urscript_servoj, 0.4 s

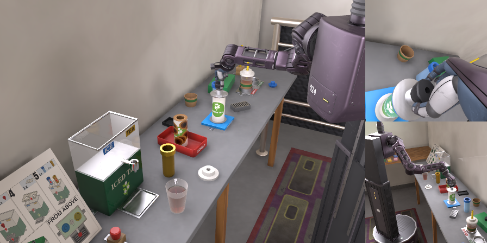R joints -36 45 48 87 24 -69 58, 188 -660 193, 0 0 -100, 6 -100 0, 26, tips 12 13 104, 13 65 105, 5 38 52, -8 36 47, -18 35 43. Torso joints 763. Base. Camera 587 699 845, -14 -85 -51, -98 18 -2
servoj([-0.6274, 0.7905, 0.8440, 1.5271, 0.4199, -1.2125, 1.0188])
rq_move(172)
set_thumb([0.012, 0.013, 0.104])
set_index([0.013, 0.065, 0.105])
set_middle([0.005, 0.038, 0.052])
set_ring([-0.008, 0.036, 0.047])
set_little([-0.018, 0.035, 0.043])
set_torso([0.763])
set_base([0.000, 0.000, 0.0000])

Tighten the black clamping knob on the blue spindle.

servoj([-0.6317, 0.7885, 0.8496, 1.5427, 0.4196, -1.2243, 1.0221])
rq_move(167)
set_thumb([0.012, 0.011, 0.104])
set_index([0.013, 0.066, 0.105])
set_middle([0.005, 0.037, 0.060])
set_ring([-0.008, 0.034, 0.054])
set_little([-0.017, 0.033, 0.048])
set_base([0.000, 0.000, 0.0005])
